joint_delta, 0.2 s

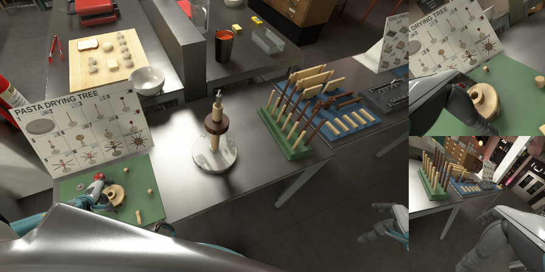R joints 19 80 -67 123 3 -53 114, 329 -378 194, 9 15 -98, 87 -50 0, 96, tips 15 -12 123, 21 106 124, 4 106 125. L joints -29 48 -23 93 -26 -31 116, 241 415 34, 15 -19 -97, -78 -63 0, 96, tips 15 13 123, 21 -106 124, 4 -106 126. Torso joints 520. Base. Camera 89 20 767, 56 16 -81, 27 -96 0

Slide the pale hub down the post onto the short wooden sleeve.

Rt500500500 L500500500500500500500497t500489502i500505501m500505500 B500500500
